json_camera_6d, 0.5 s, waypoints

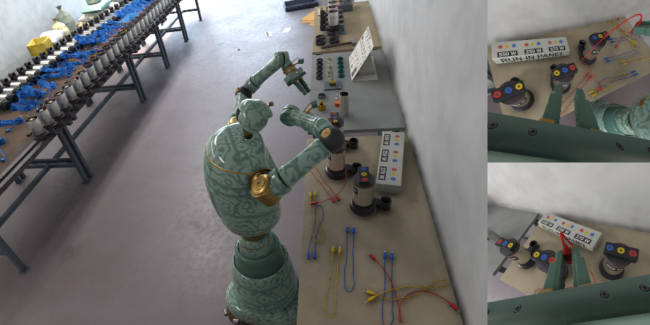R 376 -170 1730, 85 15 50, 36 52 -77, 12. L 319 -362 1936, 61 79 0, -69 53 -50, 19. Base. Camera 1428, -17 -78 -61
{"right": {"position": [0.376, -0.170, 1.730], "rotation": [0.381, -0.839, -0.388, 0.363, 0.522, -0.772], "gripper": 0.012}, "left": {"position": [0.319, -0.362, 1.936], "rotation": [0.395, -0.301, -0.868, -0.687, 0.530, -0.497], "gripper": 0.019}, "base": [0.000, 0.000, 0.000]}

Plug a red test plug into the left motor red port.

{"right": {"position": [0.443, -0.135, 1.905], "rotation": [0.284, -0.852, -0.440, 0.369, 0.521, -0.770], "gripper": 0.000}, "left": {"position": [0.319, -0.362, 1.936], "rotation": [0.394, -0.302, -0.868, -0.688, 0.530, -0.497], "gripper": 0.019}, "base": [0.000, 0.000, 0.000]}
